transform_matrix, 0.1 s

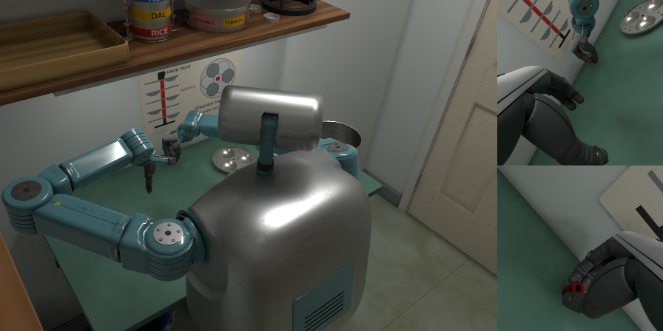R 722 -118 32, 0 0 -100, 99 16 0, 13, tips 16 31 124, 21 59 125, 4 60 125. L 484 86 192, 0 0 -100, -87 50 0, 70, tips 15 -5 124, 21 -89 125, 4 -89 125. Base. Camera -448 500 1042, 60 -51 -62, -61 -79 6
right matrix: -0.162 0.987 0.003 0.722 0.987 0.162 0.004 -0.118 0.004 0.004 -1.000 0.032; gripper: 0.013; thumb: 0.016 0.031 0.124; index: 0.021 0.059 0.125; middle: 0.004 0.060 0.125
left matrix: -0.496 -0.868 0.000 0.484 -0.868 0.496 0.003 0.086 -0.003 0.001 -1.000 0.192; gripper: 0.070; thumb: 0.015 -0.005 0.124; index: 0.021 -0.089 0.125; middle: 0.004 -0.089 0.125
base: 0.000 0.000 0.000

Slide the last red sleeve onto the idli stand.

right matrix: -0.162 0.987 0.003 0.708 0.987 0.162 0.003 -0.118 0.003 0.003 -1.000 0.060; gripper: 0.000; thumb: 0.017 0.040 0.122; index: 0.020 0.054 0.124; middle: 0.004 0.059 0.124
left matrix: -0.495 -0.869 0.000 0.485 -0.869 0.495 0.003 0.087 -0.003 0.001 -1.000 0.192; thumb: 0.015 -0.004 0.124; index: 0.021 -0.090 0.125
